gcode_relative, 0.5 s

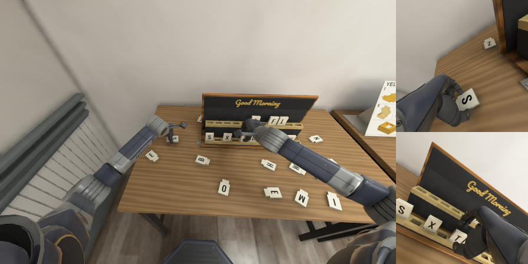R 587 -200 914, 31 7 -95, 95 -6 30, 41, tips 15 19 124, 23 76 125, 6 75 125, -10 40 66, -21 39 60. L 624 171 824, 1 -7 -100, -99 -16 0, 22, tips 15 -22 124, 16 -73 125, 6 -44 66, -10 -40 58, -21 -40 53. Base. Camera 115 3 1418, 69 3 -72, 4 -100 0

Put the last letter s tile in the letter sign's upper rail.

T1 G91 G1 X-50.3 Y60.6 Z32.7 A17.8 B27.6 C-16.7 S41.2
T2 G91 G1 X-76.1 Y-87.3 Z82.6 A-3.5 B-3.9 C2.5 S6.9
T2 M100 (middle) 0.0 -1.0 -2.5
T2 M100 (ring) -0.8 -1.6 -1.9
T2 M100 (little) -0.3 -1.1 -1.4
